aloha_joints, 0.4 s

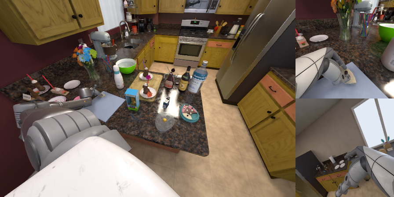R joints 14 100 47 132 -112 100 -52, 442 -393 668, 89 20 -42, 27 -95 13, 104, tips 9 -10 133, 25 112 135, 7 113 135, -11 113 131. L joints -31 66 -2 71 14 -18 129, 310 891 37, 56 -1 -83, 0 -100 1, 9, tips 16 -33 134, 16 -69 136, 7 -47 80, -11 -43 71. Torso joints 914. Base. Head 43 45. Camera 110 56 700, 51 48 -71, 69 -73 0
[-0.538, 1.153, -0.042, 1.243, 0.247, -0.318, 2.257, 0.09, 0.016, -0.033, 0.134, 0.016, -0.069, 0.136, 0.007, -0.047, 0.080, -0.011, -0.043, 0.071, 0.251, 1.743, 0.828, 2.303, -1.960, 1.740, -0.903, 1.00, 0.009, -0.010, 0.133, 0.025, 0.112, 0.135, 0.007, 0.113, 0.135, -0.011, 0.113, 0.131, 0.914, 0.000, 0.000, 0.000, 0.758, 0.792]

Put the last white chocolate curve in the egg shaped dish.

[-0.537, 1.152, -0.042, 1.242, 0.245, -0.319, 2.257, 0.00, 0.017, -0.039, 0.135, 0.018, -0.058, 0.136, 0.006, -0.047, 0.080, -0.011, -0.043, 0.071, 0.251, 1.745, 0.828, 2.302, -1.959, 1.740, -0.903, 1.00, 0.009, -0.010, 0.133, 0.025, 0.112, 0.135, 0.007, 0.113, 0.135, -0.011, 0.113, 0.131, 0.914, 0.000, 0.000, 0.000, 0.756, 0.792]
